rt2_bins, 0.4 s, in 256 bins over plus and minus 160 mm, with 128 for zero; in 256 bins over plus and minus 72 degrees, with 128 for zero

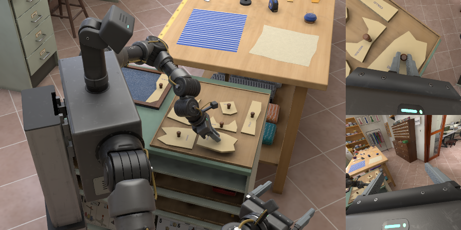R 424 -439 1248, 88 46 -14, 47 -88 1, 110. L 517 195 861, 60 -13 -79, -21 -98 1, 17. Base. Camera -38 -1000 2087, 22 73 -65, 96 -30 0

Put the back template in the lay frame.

0 128 128 128 128 128 128 0 128 128 144 128 128 128 255 128 128 128
